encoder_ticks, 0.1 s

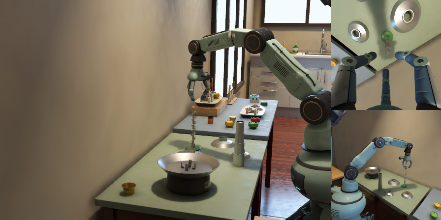R joints 47 33 63 8 74 -49, 411 -439 275, 3 -3 -100, 100 1 2, 49, tips 0 -33 147, 28 16 147, -28 16 147. Torso joints 187. Base. Camera 657 1588 650, -4 -98 -21, -100 4 0
2587,2426,2766,2137,2892,1489,49,0,-33,147,28,16,147,-28,16,147,187,0,0,2048

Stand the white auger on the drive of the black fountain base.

2589,2455,2719,2145,2938,1447,49,0,-32,147,28,17,147,-28,17,147,187,0,0,2048
